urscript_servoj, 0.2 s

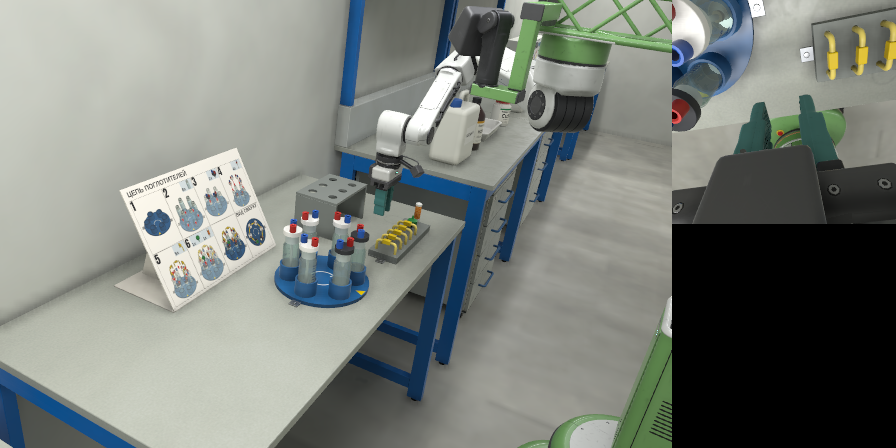R joints 43 101 -122 137 73 -60 90, 695 60 981, 0 0 -100, 9 -100 0, 28. Torso joints 527. Base. Camera 80 1342 1583, 46 -78 -42, -83 -54 10
servoj([0.7554, 1.7565, -2.1329, 2.3900, 1.2733, -1.0526, 1.5711])
rq_move(178)
set_torso([0.527])
set_base([0.000, 0.000, 0.0000])

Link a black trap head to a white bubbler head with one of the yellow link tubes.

servoj([0.8607, 1.7335, -2.2216, 2.3610, 1.1965, -1.0049, 1.4663])
set_base([0.000, 0.000, -0.0003])
